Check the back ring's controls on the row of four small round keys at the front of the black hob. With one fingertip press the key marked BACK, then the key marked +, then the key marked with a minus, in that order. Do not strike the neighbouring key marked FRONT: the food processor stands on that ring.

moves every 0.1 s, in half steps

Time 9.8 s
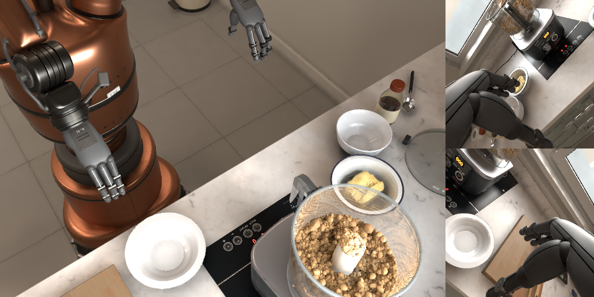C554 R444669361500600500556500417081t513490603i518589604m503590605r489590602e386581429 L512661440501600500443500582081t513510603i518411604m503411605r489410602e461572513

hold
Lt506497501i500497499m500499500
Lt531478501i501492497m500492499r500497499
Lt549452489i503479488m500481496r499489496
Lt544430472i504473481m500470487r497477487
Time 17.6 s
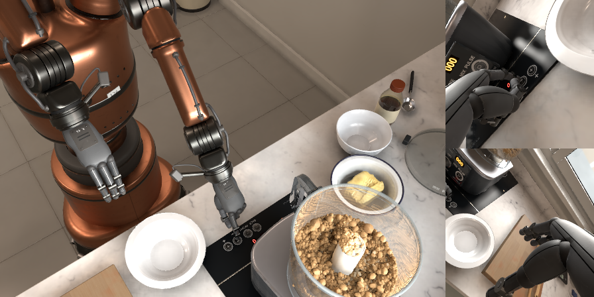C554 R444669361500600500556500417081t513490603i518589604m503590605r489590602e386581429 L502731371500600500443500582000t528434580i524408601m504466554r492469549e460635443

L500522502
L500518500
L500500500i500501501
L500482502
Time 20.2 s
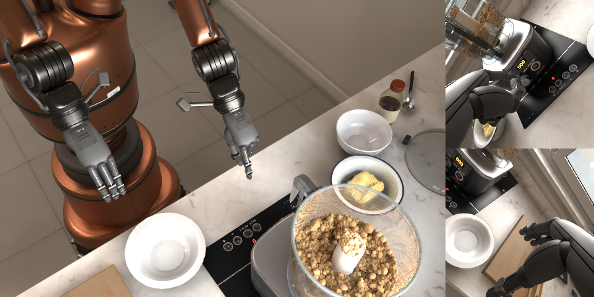C554 R444669361500600500556500417081t513490603i518589604m503590605r489590602e386581429 L508692387500600500443500582000t528434580i524408602m504466554r492469549e463600461

hold
hold
hold
hold
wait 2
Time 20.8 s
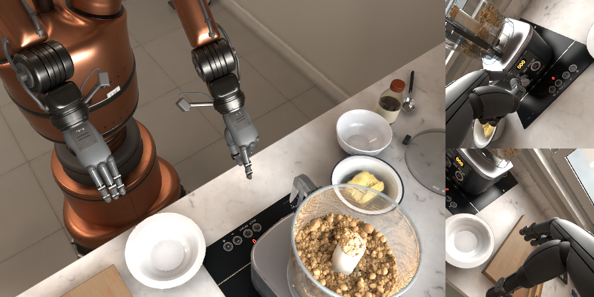C554 R444669361500600500556500417081t513490603i518589604m503590605r489590602e386581429 L508693387500600500443500582000t528434580i524408602m504466554r492469549e463600461

hold
hold
hold
hold
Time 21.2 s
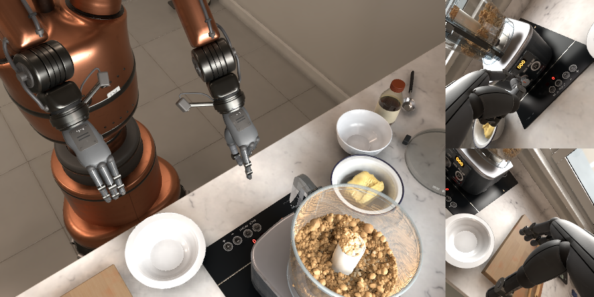C554 R444669361500600500556500417081t513490603i518589604m503590605r489590602e386581429 L508693387500600500443500582000t528434580i524408602m504466554r492469549e463600461

done
